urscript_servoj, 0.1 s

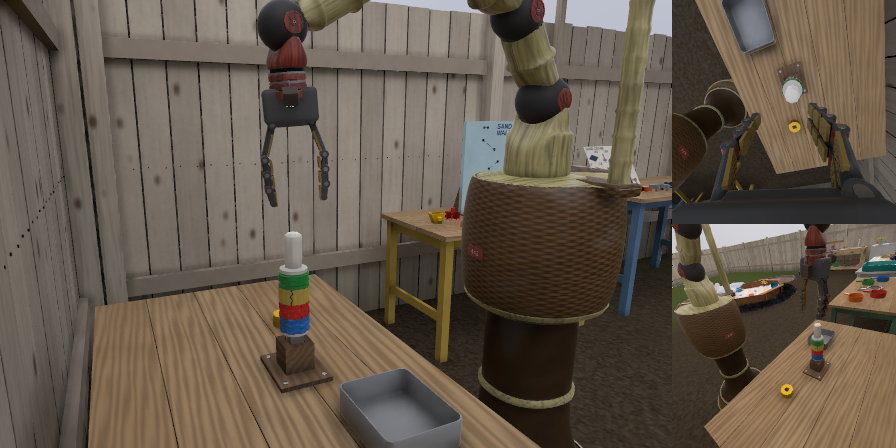R joints -13 34 23 63 1 65 113, 713 163 337, -8 -1 -100, 98 -18 -8, 76. Torso joints 317. Camera 937 979 474, -33 -92 -22, -94 34 0
servoj([-0.2282, 0.5905, 0.3935, 1.0933, 0.0140, 1.1367, 1.9750])
rq_move(108)
set_torso([0.317])

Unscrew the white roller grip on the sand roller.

servoj([-0.2454, 0.5635, 0.4147, 1.1162, -0.0007, 1.0475, 2.0776])
